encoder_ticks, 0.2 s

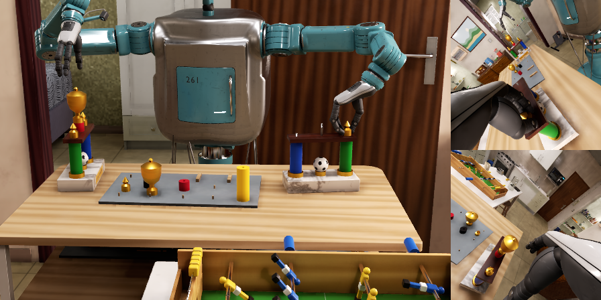R joints 86 70 -42 122 76 -98 44, 462 -328 316, 0 0 -100, 100 0 0, 96, tips 15 -12 123, 21 106 124, 4 106 125. L joints 119 76 -116 74 133 -77 -82, 465 468 166, 0 0 -100, -30 95 0, 12, tips 18 -32 124, 24 -57 124, 6 -62 125. Torso joints 265. Base. Camera 2275 472 617, -94 -18 -27, -19 98 -1
3024,2840,1574,3434,2918,935,2550,96,15,-12,123,21,106,124,4,106,125,3399,2915,730,2889,3565,1167,1113,12,18,-32,124,24,-57,124,6,-62,125,265,0,0,2048

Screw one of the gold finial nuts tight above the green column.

3025,2841,1576,3434,2920,933,2550,96,15,-12,123,21,106,124,4,106,125,3381,2871,735,2831,3586,1094,1010,0,9,-62,110,21,-46,120,5,-44,117,265,0,0,2048
